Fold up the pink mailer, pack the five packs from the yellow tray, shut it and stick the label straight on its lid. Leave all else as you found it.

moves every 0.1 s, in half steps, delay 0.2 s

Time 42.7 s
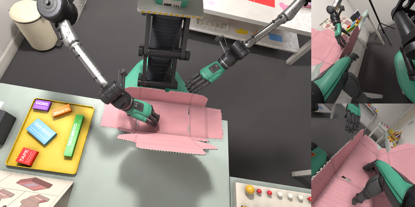C565 R507689322502600499599498488095t515492624i521599626m504604625r487605621l472603603e432619386 L576692369496600498589504546096t515537607i521370607m504369608r488369605l469375584e657601422

L551490443504516496500
L525496436502510498500
L505502430500506500500
L495504428500504500500l500499499
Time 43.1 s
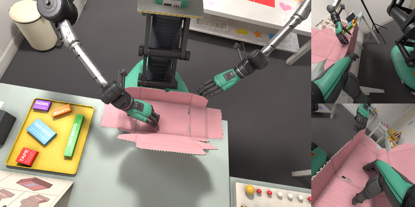C565 R507689322502600499599498488095t515492624i521599626m504604625r487605621l472603603e432619386 L589689359500600500594500535096t515537607i521370607m504369608r488369605l469375584e658595419

L491504428500506500500
L481500432500508500500
L471498437500512500500
L461494441500516498500
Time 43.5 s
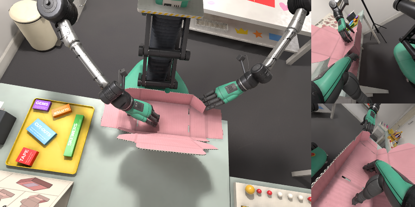C565 R507689322502600499599498488095t515492624i521599626m504604625r487605621l472603603e432619386 L588690344499600500595501531096t515537607i521370607m504369608r488370605l469375583e654607414

L455494447500518496500
L451492461500520494500m499499500e463528447
L452494477500522492500
L452496491500522492500
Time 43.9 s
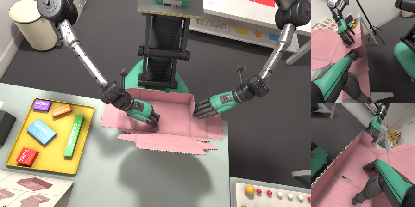C565 R507689322502600499599498488095t515492624i521599626m504604625r487605621l472603603e432619386 L580689333501600500598499520096t515537607i521371607m504370608r488370605l469375583e646618405

L454498501502522492500i500498499
L458500509502520492500
L470500511500514496500i500498499
L498500500500500500500
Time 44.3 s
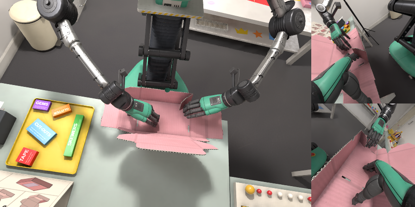C565 R507689322502600499599498488095t515492624i521599626m504604625r487605621l472603603e432619386 L571688332507600500600493504096t515537607i521371607m504369608r488370605l469375583e640622396

L528500489500486504500
L550502491500476508500
L556502499498476510500i501500500
L560500503498484504500
